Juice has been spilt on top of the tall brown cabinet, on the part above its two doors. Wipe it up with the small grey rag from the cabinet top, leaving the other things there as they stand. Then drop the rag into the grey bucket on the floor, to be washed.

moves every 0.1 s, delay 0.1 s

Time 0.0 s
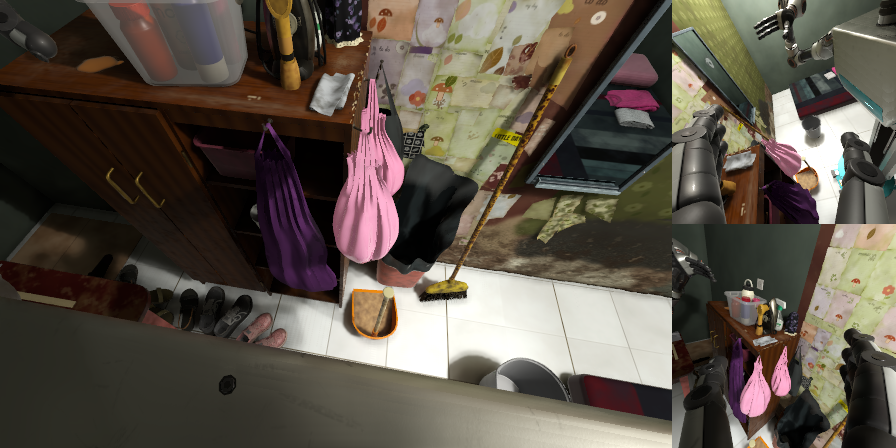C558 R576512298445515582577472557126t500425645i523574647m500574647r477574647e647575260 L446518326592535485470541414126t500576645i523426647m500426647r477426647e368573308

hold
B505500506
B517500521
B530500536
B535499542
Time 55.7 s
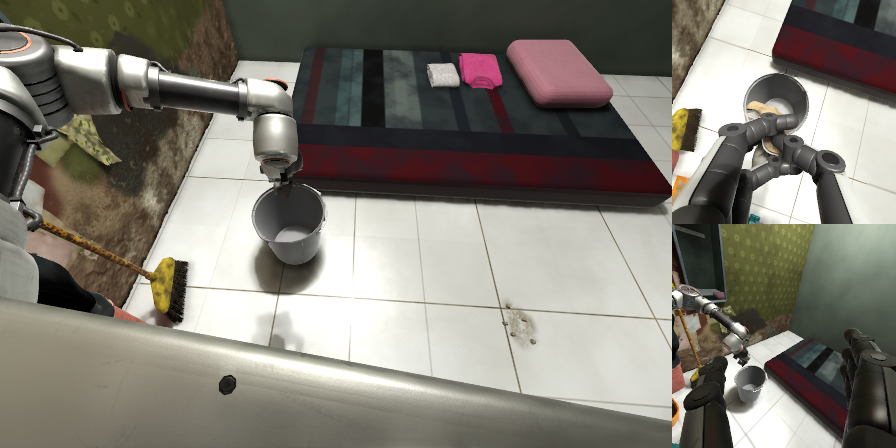C558 R576512298445515582577472557126t500425645i523574647m500574647r477574647e647575260 L466641381490585551598501518000t500495639i523505636m500478645r477515625e400551335

L494548519501501499500e510525502
L493548519
L492548519500501500500
L493548518
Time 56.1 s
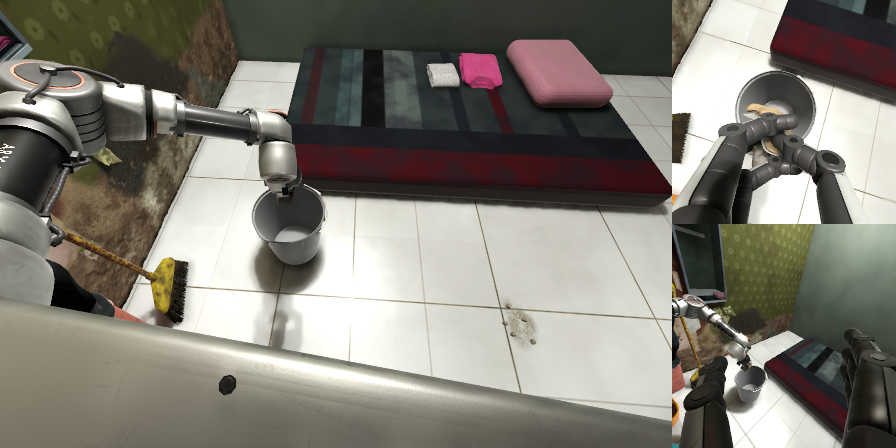C558 R576512298445515582577472557126t500425645i523574647m500574647r477574647e647576260 L463662389491585551599501517000t500495639i523505636m500478645r477515625e405563335

L493547518
L493547518
L492548518
L492548518
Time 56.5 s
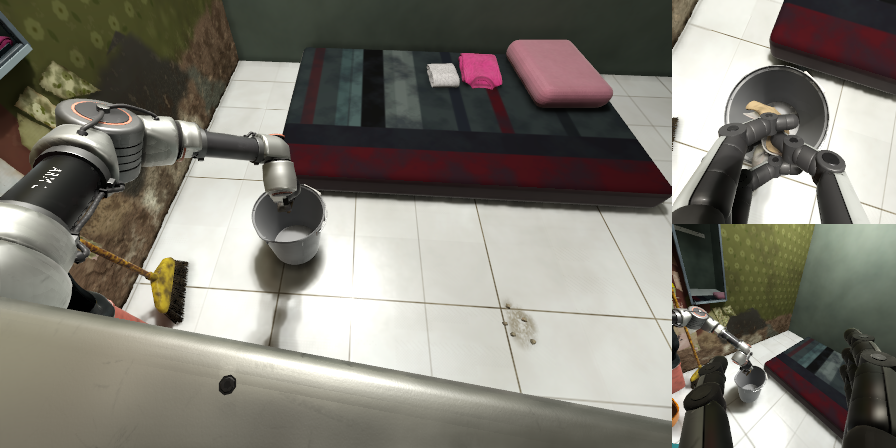C558 R576512298445515582577472557126t500425645i523574647m500574647r477574647e647575260 L459683397491585551599501517000t500495639i523505636m500478645r477515625e413577334

L492548517500501499500
L492546516
L493542515
L495534513
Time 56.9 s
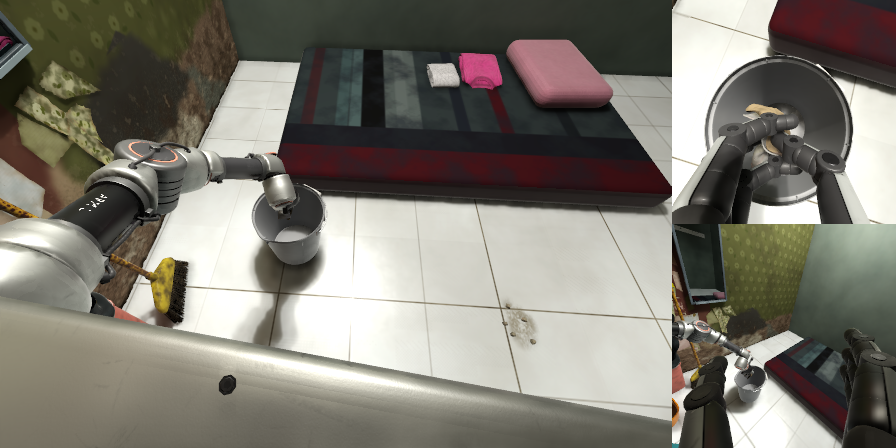C558 R576512298445515582577472557126t500425645i523574647m500574647r477574647e647575260 L456704403492586551599500516000t500495639i523505636m500478645r477515625e425593329

L496525510
L498513506
hold
hold
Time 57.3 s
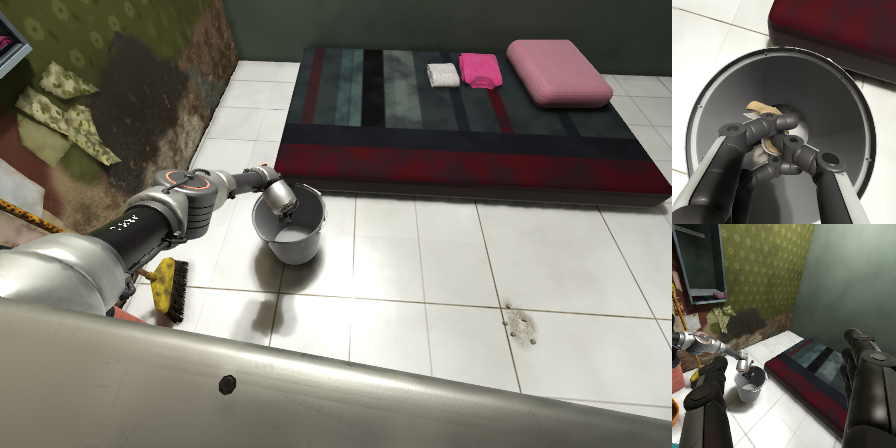C558 R576512298445515582577472557126t500425645i523574647m500574647r477574647e647576260 L454710406492586551599500516000t500495639i523505636m500478645r477515625e432601326

hold
hold
Lt500495497i500497503m500513497r500497503
Lt500517505i500485508m500485502r500490509
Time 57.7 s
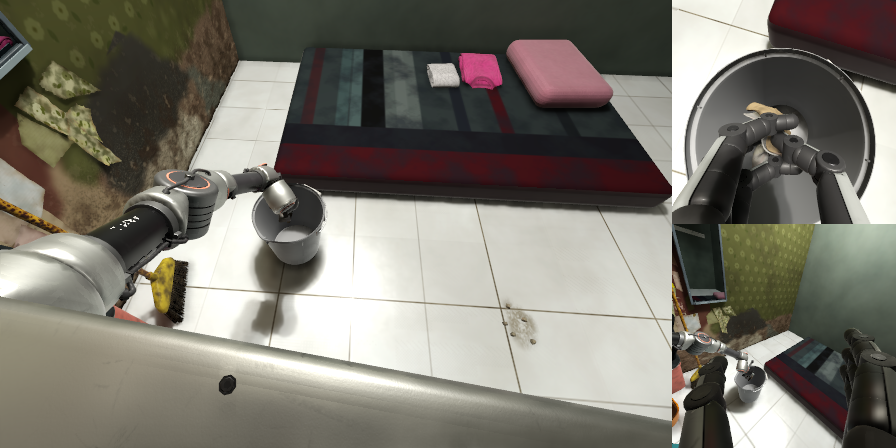C558 R576512298445515582577472557126t500425645i523574647m500574647r477574647e647576260 L455710406492585551599500516000t500495639i523505636m500478645r477514625e432600326

Lt500519506m500483503r500488510
Lt500525509i500485507r500487509
Lt500525507i500484506m500483501r500486509
Lt500524504i500484504m500484499r500486507
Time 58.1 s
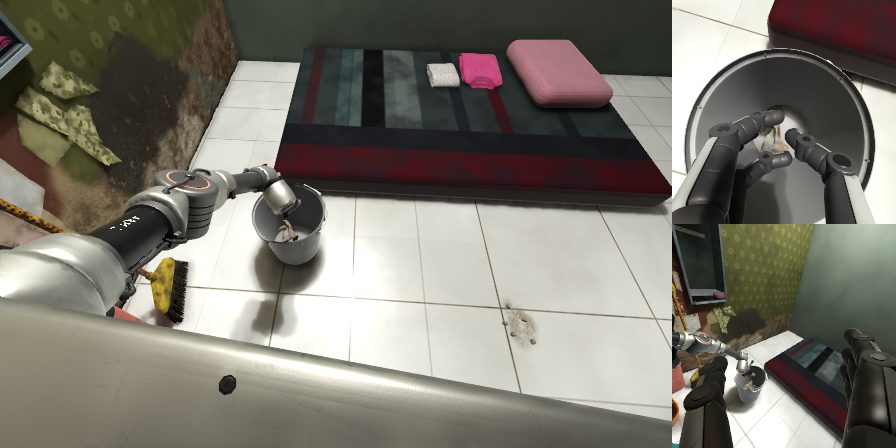C558 R576512298445515582577472557126t500425645i523574647m500574647r477574647e647576260 L455710406492585551599500516039t500517647i523487646m500460648r477500637e432600326

Lt500522502i500483504m500486499r500485507
Lt500520500i500484503r500485506
Lt500520498i500485501r500484505
Lt500519497i500487500r500484504
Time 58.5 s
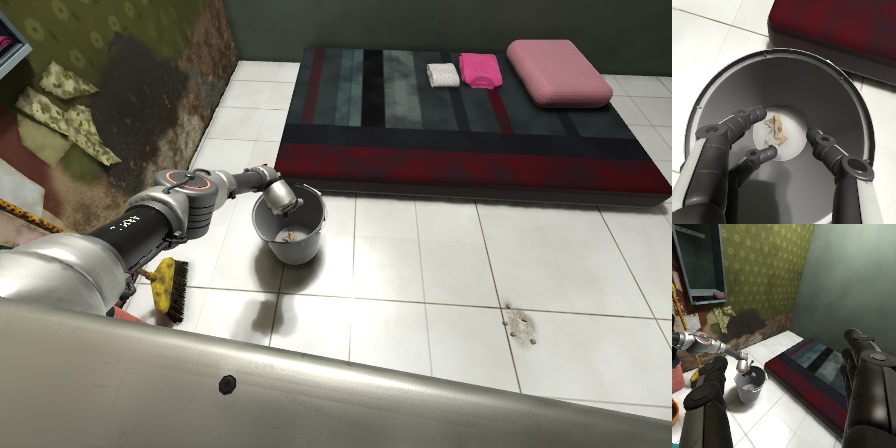C558 R576512298445515582577472557126t500425645i523574647m500574647r477574647e647576260 L455710406492585551599500516076t500541648i523467650m500447647r477482645e432600326

Lt500515497i500488499r500483503
Li500488498r500483502
Li500489498r500483501
L500498499t500497499i500494498m500504500r500484499
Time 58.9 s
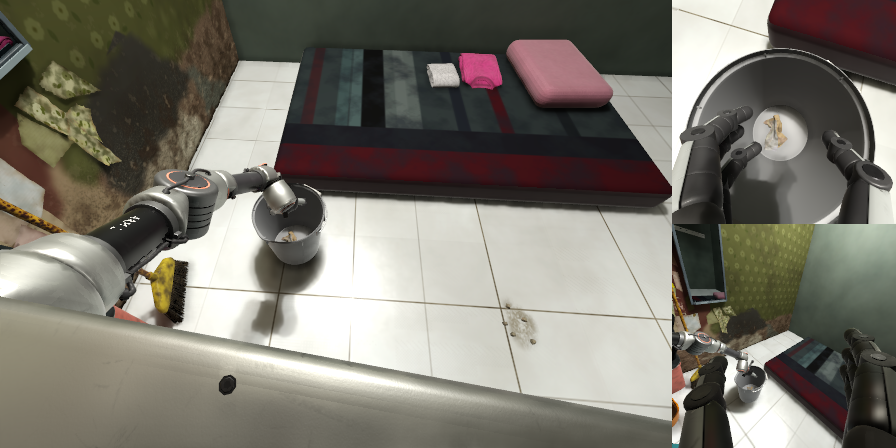C558 R576512298445515582577472557126t500425645i523574647m500574647r477574647e647576260 L455710406492585551599500516090t500555646i523453648m500447647r477462648e432600326

L501489496t500502499i500492498m500499499r500483498
L502479492t500508500i500489499m500492500r500483499
L502470484t500514500i500484500m500486500r500482500e470464516
L503464478t500519499i500486500m500487500r500486500
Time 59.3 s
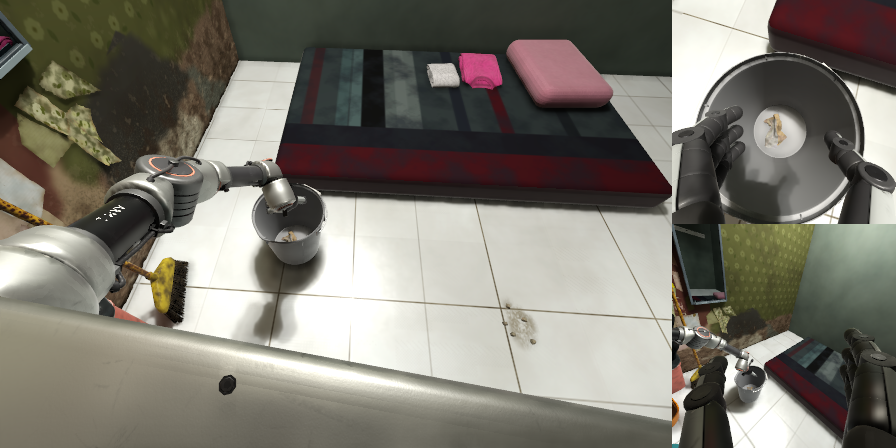C558 R576512298445515582577472557126t500425645i523574647m500574647r477574647e647576260 L456702402492585552599500516102t500560645i523441647m500440647r477441647e423591330

L503464474t500517499i500488500m500489500r500488500
L504469473t500510500i500492500m500491500r500491500
L504476476t500505500i500494500m500493500r500493500
L503483481t500501500
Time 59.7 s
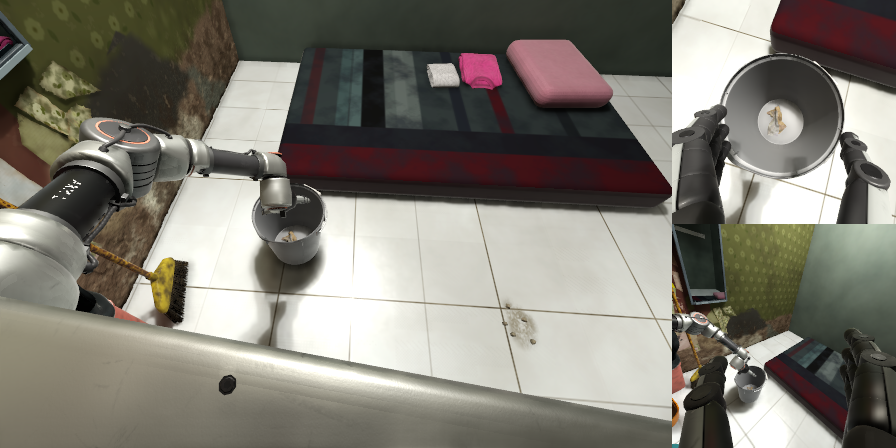C558 R576512298445515582577472557126t500425645i523574647m500574647r477574647e647576260 L457689392492585552599500516126t500575645i523428647m500427647r477427647e411579333

L501492489
hold
L500500500
hold
